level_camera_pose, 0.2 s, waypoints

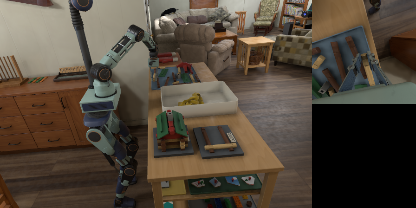R -80 694 1723, -6 100 0, -100 -6 2, 23. Base. Camera 764, -4 49 87, 100 9 0
R480674681494600500400494502023 B500500500

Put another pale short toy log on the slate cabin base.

R484668669493600501401493512000
